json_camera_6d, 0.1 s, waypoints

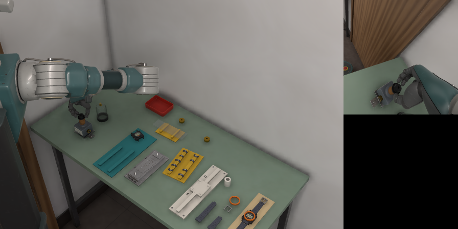R -381 -2 1987, 1 73 68, -98 -13 16, 28, tips 16 25 124, 24 68 125, 6 68 126, -10 40 66, -21 39 59. Base. Camera 2241, -2 -73 -68
{"arm": {"position": [-0.381, -0.002, 1.987], "rotation": [-0.210, 0.666, -0.716, -0.978, -0.133, 0.163], "gripper": 0.028, "thumb": [0.016, 0.025, 0.124], "index": [0.024, 0.068, 0.125], "middle": [0.006, 0.068, 0.126], "ring": [-0.010, 0.040, 0.066], "little": [-0.021, 0.039, 0.059]}, "base": [0.000, 0.000, 0.000]}

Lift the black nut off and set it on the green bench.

{"arm": {"position": [-0.381, -0.001, 1.987], "rotation": [-0.574, 0.560, -0.598, -0.819, -0.386, 0.425], "gripper": 0.028, "thumb": [0.015, 0.025, 0.124], "index": [0.024, 0.068, 0.125], "middle": [0.005, 0.068, 0.126], "ring": [-0.010, 0.040, 0.065], "little": [-0.021, 0.039, 0.059]}, "base": [0.000, 0.001, 0.001]}
